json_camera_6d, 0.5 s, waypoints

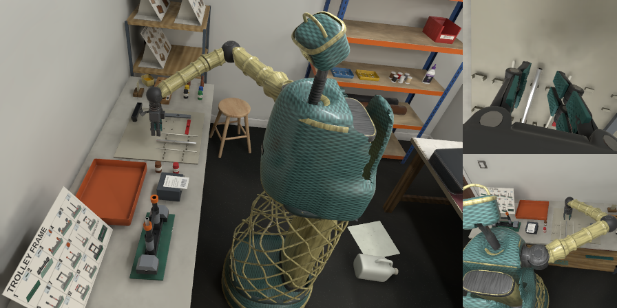R -422 -133 1814, -11 75 66, 1 -66 75, 41. Base. Camera 1223, 10 -75 -65
{"arm": {"position": [-0.422, -0.133, 1.814], "rotation": [-0.994, -0.088, -0.062, 0.012, -0.659, 0.752], "gripper": 0.041}, "base": [0.000, 0.000, 0.000]}

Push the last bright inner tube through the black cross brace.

{"arm": {"position": [-0.428, -0.093, 1.849], "rotation": [-0.995, -0.089, -0.054, 0.017, -0.652, 0.758], "gripper": 0.036}, "base": [0.000, 0.000, 0.000]}
